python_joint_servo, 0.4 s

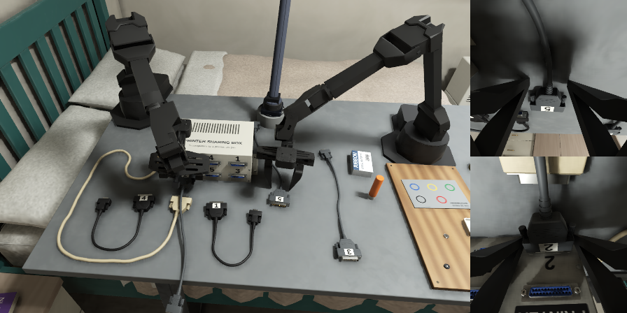R joints 38 33 83 12 87 -154, 351 -186 31, -43 -7 -90, 17 -99 0, 62. L joints 66 26 98 -25 51 84, 312 76 16, 36 1 -93, -5 100 -1, 49. Camera 908 94 676, -71 -18 -69, -24 97 0
right.servo_j([0.668, 0.576, 1.453, 0.212, 1.519, -2.696])
right.gripper.move(0.062)
left.servo_j([1.145, 0.452, 1.705, -0.435, 0.885, 1.459])
left.gripper.move(0.049)

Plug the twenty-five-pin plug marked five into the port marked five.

right.servo_j([0.666, 0.576, 1.413, 0.212, 1.559, -2.692])
right.gripper.move(0.066)
left.servo_j([1.145, 0.451, 1.692, -0.430, 0.914, 1.445])
